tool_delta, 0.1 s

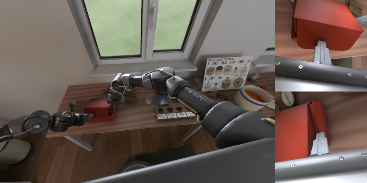R -177 671 423, -29 95 10, 96 28 4, 0. L -309 630 324, 25 79 56, 97 -22 -13, 0. Base. Camera 762, 0 76 65, 100 0 0

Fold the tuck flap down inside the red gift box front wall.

R499503508499500500500 L502497502500500500503 B500500500
